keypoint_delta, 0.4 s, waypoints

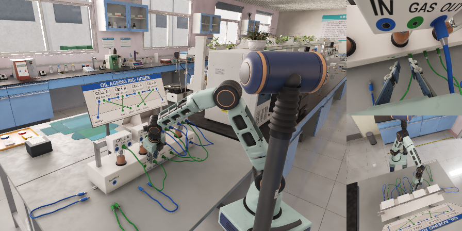R -101 622 1029, -10 88 46, 63 -30 72, 30. Base. Camera 727, 1 34 94, 100 -2 0

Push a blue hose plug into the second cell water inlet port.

R515503496469502442473531445 B500500500
